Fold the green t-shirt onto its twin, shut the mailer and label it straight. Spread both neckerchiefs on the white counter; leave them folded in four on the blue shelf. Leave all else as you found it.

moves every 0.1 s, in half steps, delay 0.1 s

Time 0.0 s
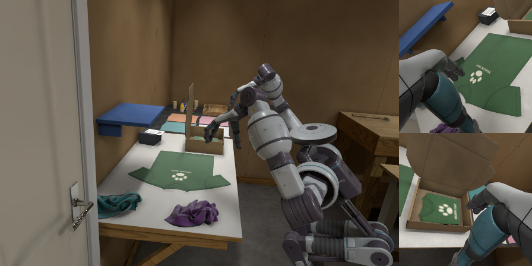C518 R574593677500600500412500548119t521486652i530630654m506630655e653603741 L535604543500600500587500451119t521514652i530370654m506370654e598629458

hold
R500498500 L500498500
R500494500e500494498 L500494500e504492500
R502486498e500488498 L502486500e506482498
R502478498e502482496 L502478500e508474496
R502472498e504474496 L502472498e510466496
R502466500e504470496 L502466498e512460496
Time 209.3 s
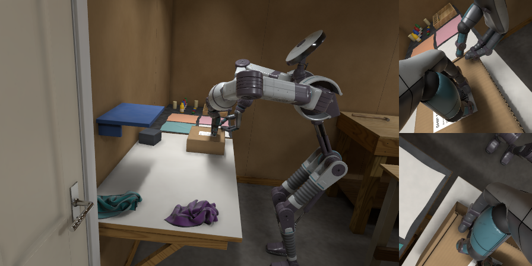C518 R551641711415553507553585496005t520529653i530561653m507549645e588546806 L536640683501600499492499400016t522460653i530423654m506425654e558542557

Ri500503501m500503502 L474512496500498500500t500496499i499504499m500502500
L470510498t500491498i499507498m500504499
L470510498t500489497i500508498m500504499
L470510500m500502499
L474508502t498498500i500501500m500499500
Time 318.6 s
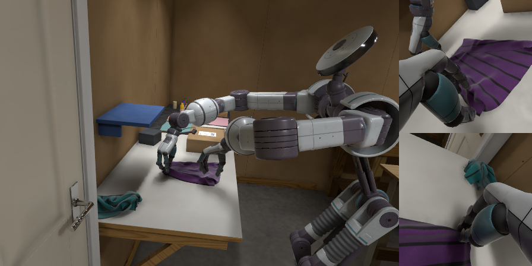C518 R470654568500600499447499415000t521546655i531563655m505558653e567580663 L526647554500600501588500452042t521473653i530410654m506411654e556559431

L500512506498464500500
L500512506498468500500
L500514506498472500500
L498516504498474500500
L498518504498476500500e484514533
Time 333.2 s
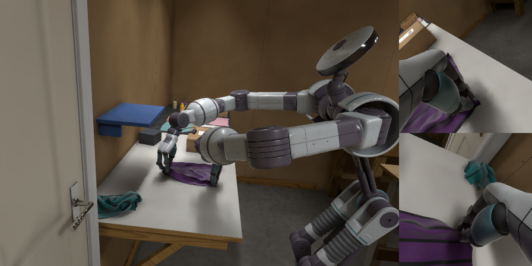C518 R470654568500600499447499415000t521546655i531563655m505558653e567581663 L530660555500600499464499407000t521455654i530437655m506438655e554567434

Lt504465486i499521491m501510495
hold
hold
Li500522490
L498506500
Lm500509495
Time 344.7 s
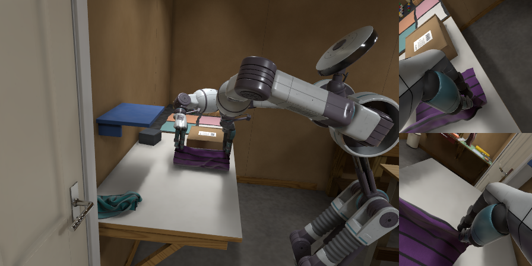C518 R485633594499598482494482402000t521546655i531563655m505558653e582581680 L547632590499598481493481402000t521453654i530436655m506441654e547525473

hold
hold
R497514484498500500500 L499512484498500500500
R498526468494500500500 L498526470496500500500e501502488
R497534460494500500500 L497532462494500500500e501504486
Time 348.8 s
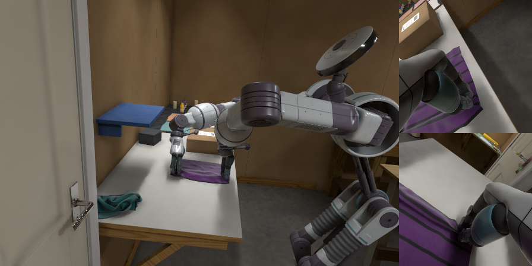C518 R483658572499599490494490401000t521546655i531563655m505558653e572590666 L545657567499599489493489401000t521453654i530436655m506441654e548541451

R498512496514502499500 L500514496516500499500
R498512496514500499500 L500512496516500499500
R500510498508500499500 L500512498
R500506500 L500506500
R500506502 L500504500
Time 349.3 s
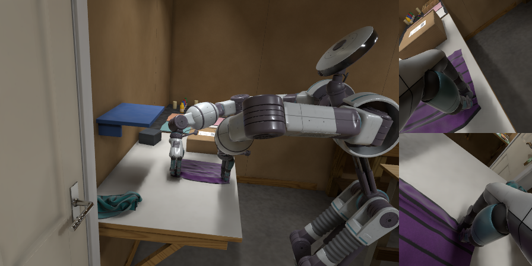C518 R483660571500600500493500400000t521546655i531563655m505558653e569587663 L545659566500600500493500400000t521452654i530436655m506440654e550548444

L500504500
R500506500
hold
hold
hold
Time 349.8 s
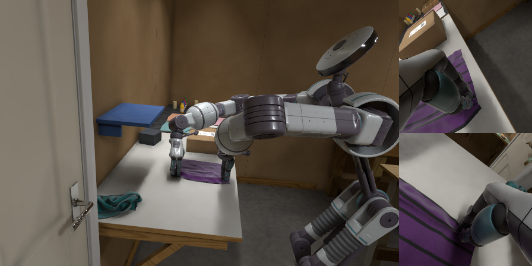C518 R483661571500600500493500400000t521546655i531563655m505558653e569587663 L545659567500600500493500400000t521453654i530436655m506441654e550548444

R498506500t504532487i498482492m501495497 Lt504471488i499520492m501506496
R498506496t502512494i499500499m500510500 L500504496t502490495i500498500m500491500
R500506494t501490498i499521501m500523502 L499504492t501514499i502481500m500476501
R499506492t501479500i499530501m501527502 L497504490t502523500i503473500m500470502
R497506492t501471500i498526499m501519500 L499504490t501528500i501473498m500481500
R497506492t499483500i498523497m500514499 L499504492t500515500i501477497m500488499
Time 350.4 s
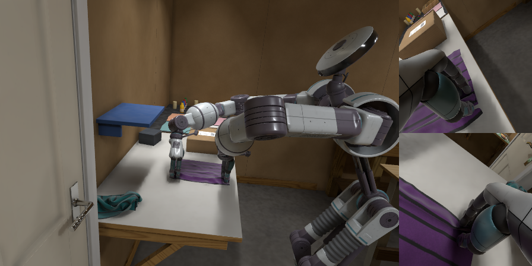C518 R483661570500600500493500400028t522534654i531583655m506583655e569587663 L545660565500600500493500400032t521468653i530417655m506414655e550549443

R497506492i498516497m500508500 L499502492i501485497
R499502492 L499500492i501492498m500496500
R499502492i500498501 L499500492i500503501
R499504492i501493502 L499500492i499507502
R497504492t500505500i501499502m500500501 L499502492t500496500i499501502
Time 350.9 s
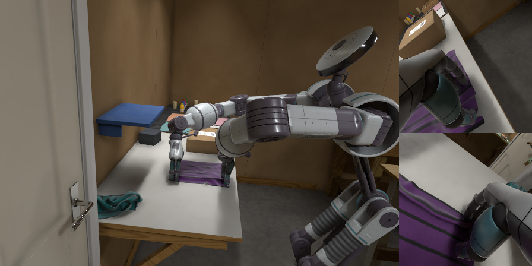C518 R483661568500600500493500400054t521521653i529599653m506592654e568587661 L545660563500600500493500400053t521478653i531401653m506407654e551549440

R499504490t501509500i501499501m500499500 L499504492t500492500i499501501m500502500
R499504490t501512499i500497500m500497500 L499504492t501488499i500503500m500503500
R499506490t501510499 L499506492i500505500m500504500
R497506492t500505499m500497500 L499506492t500495500
R497506492m500498500 L499504490t500499500m500503500
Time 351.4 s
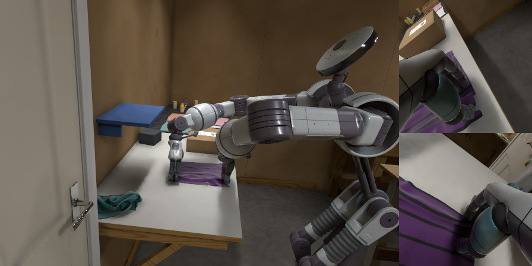C518 R482661566500600500493500400038t522533652i530594654m506589654e567588660 L546660561500600501493501400038t522466652i530406654m506410654e552550438

R497506492t499499500 L497506490t500501500
R499506492 L497506490m500502500
R499506492t500498501 Lt500502501
Ri500502501 L500504494t500502501
hold
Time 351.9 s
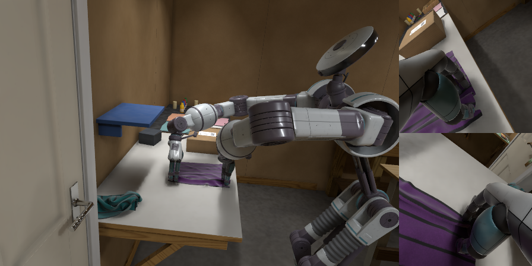C518 R482661564500600500493500400040t522530653i530593654m506587654e566588659 L545660560500600501493501400036t522466653i530407654m506413654e553551436

R500506500500500500500i500501500
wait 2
Lt500502500
R500506498t500498500i500502500m500501500 Lt500504500i500499500m500499500
R500506496t499490501i500507501m500510501 L498504496t499513501i500493501m500490501
R500504494t500480501i500514501m500519501 L498504494t500522501i500486501m500481501
Rt500477500i500515500m500519500 L498506494t500524500i500484500m500481500
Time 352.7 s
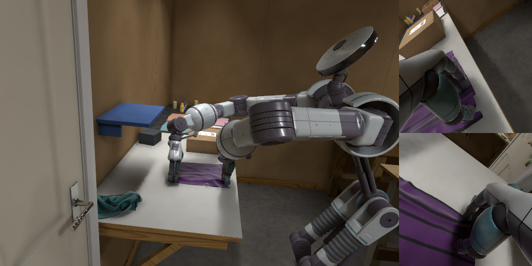C518 R482661564500600500493500400044t522528653i530596655m506590654e566588658 L546660559500600501493501400042t521471653i530406655m506410654e554550436

R500506496t500481499i500512499m500517499 L498506494t500519499i500486499m500485499
R500506494t500491499m500513499 Lt500513499i500491499m500490499
Rt500498500i500501500m500510500 L500504496t500509499i500497500m500492500
R500504494 L500504494t500502500i500501500
R500504494 Lt500499500
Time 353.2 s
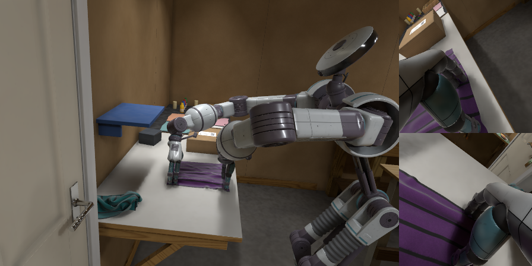C518 R482661563499600500492500400089t521504653i530612654m506614653e566588658 L545660558500600501493501400090t521498653i530387654m506389654e554551434

R500504494m500502501 L498504494t500495501m500501501
R500504494t500505500i500497500m500498501 L498504494t500491501i500503501m500504501
R500506494t500509500i500494500m500496500 L500504494t501488501i500506501m500506501
Rt501513500i500492500m500494500 Lm500505500
R500506498t501509500m500495500 Lt500494500m500504500
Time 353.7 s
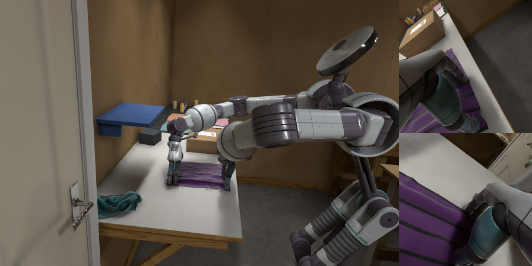C518 R482661561499600500492500400083t521508653i530608655m506614654e566588657 L545660557500600501493501400081t521492654i530391655m506389655e555551433

Rm500495500 L498504498t500498500m500503500
R500504500t500503500i500497500m500496500
Rt500501500i500498500 Lt500501500m500502500
Rm500498501
Rm500498501 Lt500502500
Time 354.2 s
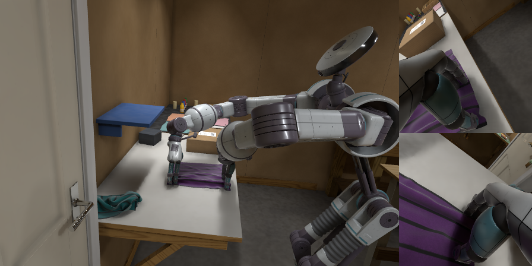C518 R482661561500600500493500400069t522515653i530602655m506606654e565588657 L545660556500600501493501400073t521488654i530394655m506394655e555551433

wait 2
R498506502
R498508502500500498500m500499500 L498506498t500502500i500500499
R500510502498500498500t499499500 L498508498
R500510502496500498500
Rm500499500 L498508500
hold
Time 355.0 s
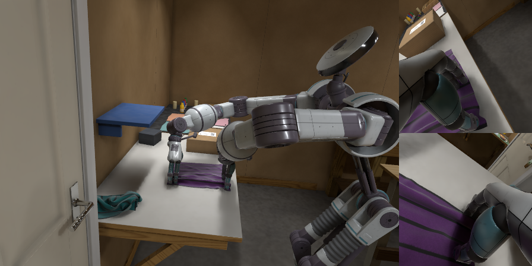C518 R482661561500600499493499400068t521516653i530602655m506605655e566589657 L545660556500600501493501400075t521489654i530394654m506394654e555551433

L498510498
Ri500499500
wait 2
Rt500499500i500501500 L496508498m500499500
R498510504t500491501i500508501m500507500 L496508500t500504500i500497501m500496501
R498510506t501485501i500517501m500516500 Lt500509500i500492501m500491501
R499510508t500477500i500518500m500520500 L498508502t500511499i500490500m500489500
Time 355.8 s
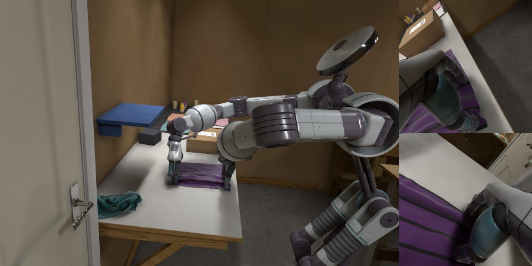C518 R482661561500600499493499400070t521515653i530604655m506606655e565589657 L545660556500600500493500400076t521490654i530393655m506394654e555551433

R501510510t501483500 Lt500509499i500492499m500490500
Rt501484497i500509499m500508500 L498508502t500506499m500491500
R501508508t501489497m500504500 L498508502t501504500i500499500
R500508506t501491497 L498508502m500494501
R500508506 L500506502m500495501
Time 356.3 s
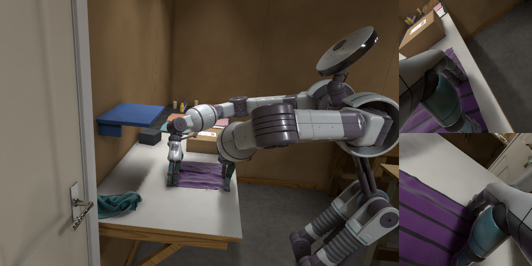C518 R482661563500600498492498400118t522488652i530626655m506627654e566589658 L545660557500600501493501400099t521502653i530382654m506383654e555552433

R500508506t500503501 L500508502
R501508508t499506502 L498508502
R501510508t499506502m500499500 L498508502
R498510506t499506502m500498500 Lt499500500m500497501
R499510508m500497500 L498508504
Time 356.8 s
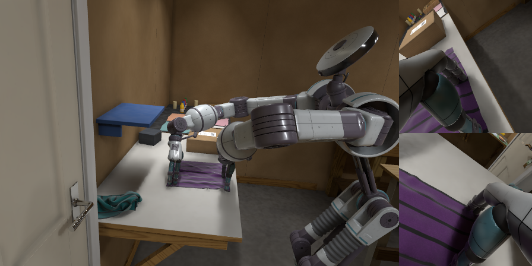C518 R482661564500600498492498400119t522487652i530626655m506629654e567590659 L545660557500600502493502400100t522503653i530383655m506382654e555552434

R499512508t499504501m500497500
R501512508t499503501 Lt500501500
R501512508m500498500 L498510502t500497500i500502500m500501500
Rm500498501 Lt501493501i500504501m500502500
R498510504 L498508502i500504501m500502500
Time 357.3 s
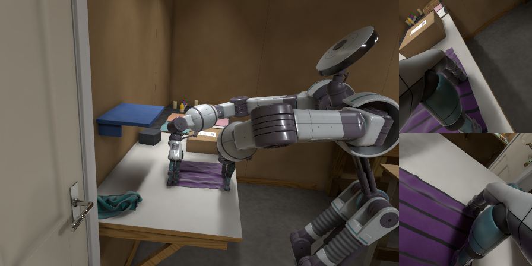C518 R482661565500600499492499400114t521492653i530626655m506627654e567589659 L545660558499600502493502400099t521502653i530383655m506382654e554552434

Lm500502500
Rt500499500 Lt500498500i500501499
Lt500500499i500500499
Rt500499499 Lt500501500
Rt500499499 Lt500499500m500502501
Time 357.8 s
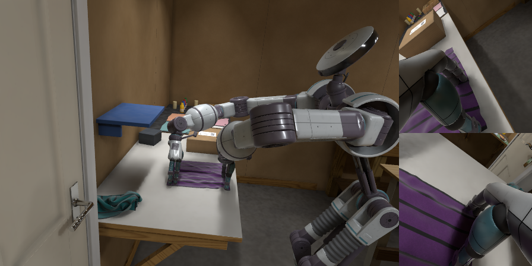C518 R482661565500600499493499400115t521491653i530626655m506626655e567590660 L545660558500600501493501400093t521498654i530386655m506384654e554551435

Li500501500
hold
L500508498
Rt500500501
Rm499499500
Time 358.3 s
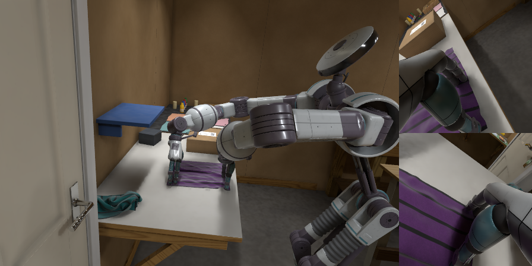C518 R482661565500600498493498400116t521490652i530626655m506626655e568590660 L545660558500600501493501400092t521498653i530387655m506384654e554551434

R500504502t501501501 L498504500
R500500502t501501500 L498498500t500501500
R500492502 L498492500
R500484500 L500484500
R500478500m501501500 L500478500
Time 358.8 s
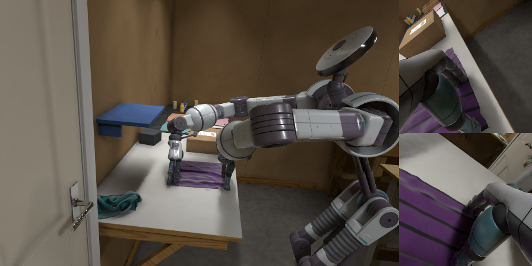C518 R482661566500600498493498400115t521491653i530626655m505625655e568590660 L545659558500600501493501400092t521498653i530387655m506385655e554551434

R500478500 L500476500i500498500m500499500
R500478500 L500476500500498500500t500503500i500496500m500497500e504480498
R500478500500504500500 L498476496500494500500
R500476498500512500500 L493474490500488500500
R500478498500516500500e505478514 L493474486500484500500
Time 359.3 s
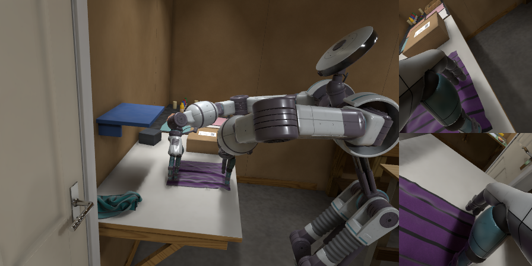C518 R482655566500600498492498400116t522490653i530626655m506626655e568587661 L545653558500600501495501400097t521501653i530384655m506383655e556547433

R500488498500510500500 L495484490
R500496500
hold
R498502500
hold
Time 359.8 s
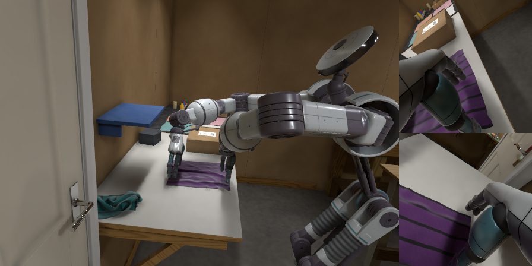C518 R482652565500600498484498401116t522490653i530626655m506626655e568584663 L544650556500600501502501400098t521502653i530383655m506383655e557543431

hold
hold
hold
hold
R500492498500508500500t500505501i500499500m500498500 L491488483500492500500t500499500i500503500m500502500
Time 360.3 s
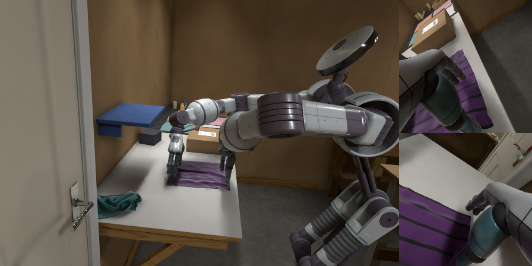C518 R482652565500600498484498401116t522490653i530626655m506626655e568584663 L544650556500600501501501400098t521502653i530383655m506383655e557543431

R500484494500516500500t500508501i500496500m500494500 L480476465498482500500t500495500i500506500m500506500
R499476490500520500500t500511500i500493500m500491500 L471468452498478500500t500492500i500509500m500509500e531476458
R501480488502520500500t500511500i500491500m500490500 L466470446500480500500t500490500i500510500m500510500e536496447
R499482490502520500500t500510500i500490500m500490500 L460474441500480500500t500490500i500511500m500510500e544518435
R497486488500520500500t499510500i500490500m500489500 L458476439500480500500t500490500i500511500m500511500e542514441
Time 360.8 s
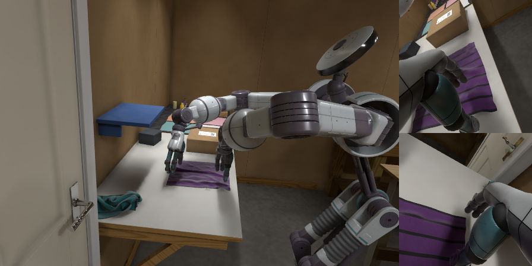C518 R482648564500600499470499405092t522504653i530616655m506616654e569581665 L538643546500600500517500401078t521492653i530394655m506393655e564540423

R495484488500520500500t500510500i500490500m500489500 L456478439498480500500t500490500i500511500m500511500
R499484488500520500500t500510500i500490500m500489500 L456478441498480500500t500491500i500510500m500511500
R499484490500520500500t500509500i500490500m500489500 L456482443498478500500t500491500i500505500m500505500
R499486490500522500500t500509500i500490500m500489500e498474502 L456486447500478500500t500492500i500504500m500505500e528494472
R497486488500524500500t500508500i500489500m500490500 L454490449500478500500t501495499i500505499m500503499e525492478
